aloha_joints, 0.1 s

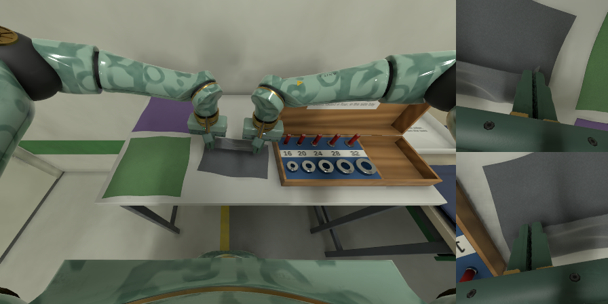R joints 106 26 -112 102 -110 83 -123, 462 -100 56, -1 1 -100, 11 99 1, 3. L joints 108 17 -115 93 -104 80 -136, 483 61 56, 0 1 -100, 11 99 1, 2. Torso joints 313. Base. Head 0 54. Camera 149 0 479, 58 0 -81, 0 -100 0
[1.882, 0.290, -2.014, 1.627, -1.822, 1.398, -2.382, 0.02, 1.849, 0.452, -1.963, 1.784, -1.923, 1.443, -2.152, 0.02, 0.313, 0.000, 0.000, 0.000, 0.001, 0.949]

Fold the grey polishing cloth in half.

[1.880, 0.309, -2.020, 1.699, -1.840, 1.385, -2.330, 0.01, 1.842, 0.463, -1.967, 1.851, -1.949, 1.435, -2.087, 0.02, 0.313, 0.000, 0.000, 0.000, 0.002, 0.949]
